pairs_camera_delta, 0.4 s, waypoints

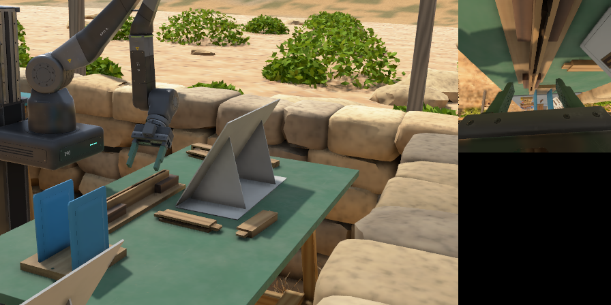R -246 34 1730, -22 85 -48, 96 11 -25, 72. Base. Camera 615, 4 -96 -27

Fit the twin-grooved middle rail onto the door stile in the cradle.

position x=+42 y=-44 z=+133 rotation rx=-2.2 ry=-23.2 rz=-6.1 | base forward=+0 left=+0 turn_left=+0.0
